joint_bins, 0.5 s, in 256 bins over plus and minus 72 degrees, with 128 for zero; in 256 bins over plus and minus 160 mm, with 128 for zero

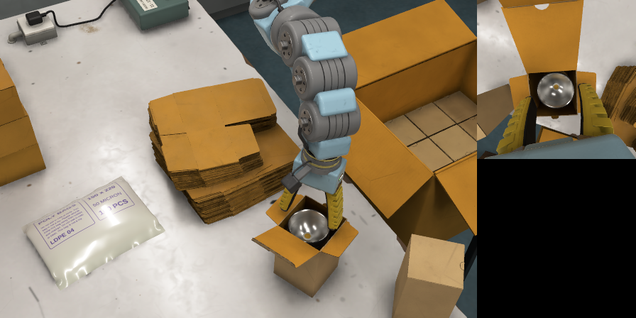R joints -50 2 30 29 59 -34 47, 479 256 181, 13 5 -99, 40 -91 1, 73. Torso joints 466. Base. Camera 1044 736 1139, -43 -52 -74, -77 63 0

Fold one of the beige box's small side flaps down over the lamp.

142 130 130 128 145 126 48 83 127 128 128 128
